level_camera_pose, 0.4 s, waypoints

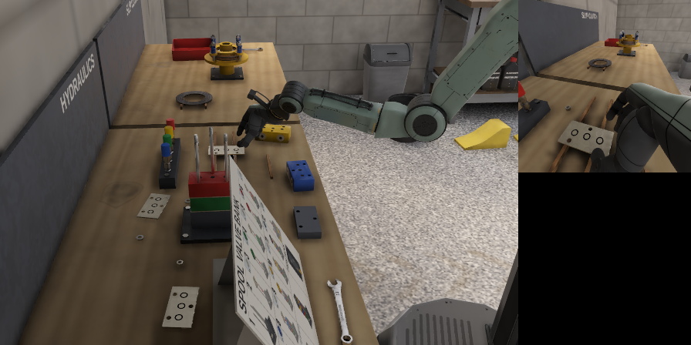R -57 680 1376, -56 83 -4, -6 0 100, 37, tips 20 17 138, 20 95 139, 8 53 90, -14 48 80. Base. Camera 733, 0 50 87, 100 -1 0
R486670594444583496494500600037t500500500i500500500m500500500r500500500 B500500500

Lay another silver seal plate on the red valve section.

R479681594444583497495500600037t499500501
